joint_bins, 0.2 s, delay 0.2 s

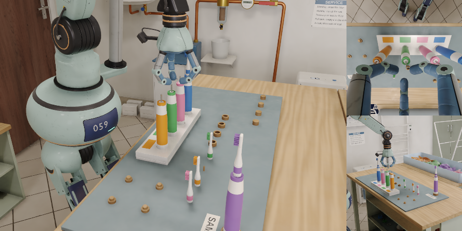R joints -3 4 118 0 51 -77, 374 19 194, 0 0 -100, 17 99 0, 26, tips 0 -21 132, 18 10 132, -18 10 132. Torso joints 280. Base. Camera 895 -604 486, -58 69 -43, 76 64 0

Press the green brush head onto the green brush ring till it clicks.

129 152 105 128 127 127 52 128 128 128 128 128 128 128 128 129 128 128 128 128
